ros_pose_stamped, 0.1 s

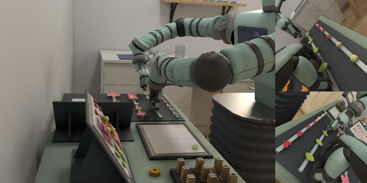R 427 -274 834, 0 0 -100, -1 100 0, 12, tips 14 22 90, 14 57 91, 5 37 62. L 414 -92 810, 1 0 -100, 0 100 0, 12, tips 14 -22 90, 14 -57 92, 5 -36 62. Base. Camera 658 920 1152, -17 -95 -26, -99 16 5
right_pose: {position: {x: 0.4268, y: -0.2740, z: 0.8336}, orientation: {x: -0.004, y: 1.000, z: 0.001, w: 0.002}}
right_gripper: {position: 0.0121}
right_thumb: {thumb_x: 0.0141, thumb_y: 0.0221, thumb_z: 0.0903}
right_index: {index_x: 0.0143, index_y: 0.0570, index_z: 0.0913}
right_middle: {middle_x: 0.0052, middle_y: 0.0367, middle_z: 0.0623}
left_pose: {position: {x: 0.4143, y: -0.0920, z: 0.8100}, orientation: {x: -0.001, y: 1.000, z: -0.001, w: 0.003}}
left_gripper: {position: 0.0121}
left_thumb: {thumb_x: 0.0140, thumb_y: -0.0219, thumb_z: 0.0902}
left_index: {index_x: 0.0143, index_y: -0.0566, index_z: 0.0916}
left_middle: {middle_x: 0.0054, middle_y: -0.0365, middle_z: 0.0621}
base: {forward: 0.0000, left: 0.0000, turn_left: 0.000}

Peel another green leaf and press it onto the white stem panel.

right_pose: {position: {x: 0.4268, y: -0.2740, z: 0.8335}, orientation: {x: -0.004, y: 1.000, z: 0.001, w: 0.002}}
right_gripper: {position: 0.0123}
right_thumb: {thumb_x: 0.0142, thumb_y: 0.0223, thumb_z: 0.0907}
right_index: {index_x: 0.0142, index_y: 0.0571, index_z: 0.0913}
right_middle: {middle_x: 0.0054, middle_y: 0.0367, middle_z: 0.0629}
left_pose: {position: {x: 0.4144, y: -0.0916, z: 0.8097}, orientation: {x: -0.001, y: 1.000, z: -0.001, w: 0.003}}
left_gripper: {position: 0.0099}
left_thumb: {thumb_x: 0.0140, thumb_y: -0.0239, thumb_z: 0.0902}
left_index: {index_x: 0.0143, index_y: -0.0536, index_z: 0.0916}
left_middle: {middle_x: 0.0054, middle_y: -0.0365, middle_z: 0.0623}
base: {forward: -0.0001, left: -0.0001, turn_left: 0.000}
